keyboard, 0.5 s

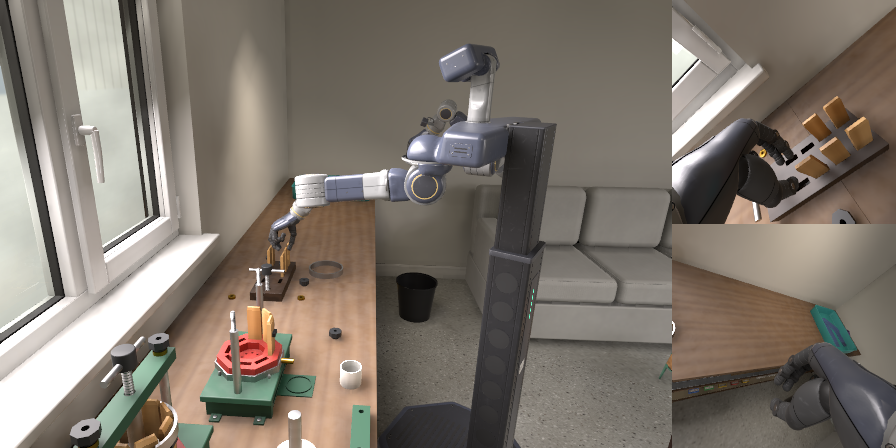R 324 331 1815, 0 100 0, -70 0 72, 16, tips 15 31 124, 23 63 126, 6 62 126, -10 40 66, -22 39 59. L -180 586 1525, 1 100 0, 99 -1 -14, 22, tips 15 -28 125, 24 -66 126, 6 -65 125, -10 -40 66, -22 -39 59. Base. Camera 735, 0 31 95, 100 -1 0

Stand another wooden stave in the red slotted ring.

R> x1 L> a8 f8 w16 q3
